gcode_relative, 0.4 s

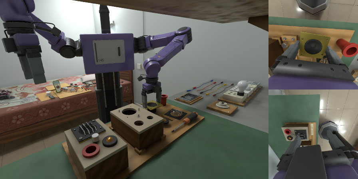R 542 -307 1096, 0 0 -100, -87 -50 0, 94. L 396 170 860, 0 1 -100, -23 97 1, 89. Camera 1036 -143 1184, -90 30 -32, 32 95 -4

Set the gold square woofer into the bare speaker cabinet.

T2 G91 G1 X1.3 Y-2.4 Z20.1 A0.1 B0.1 C0.5 S79.5
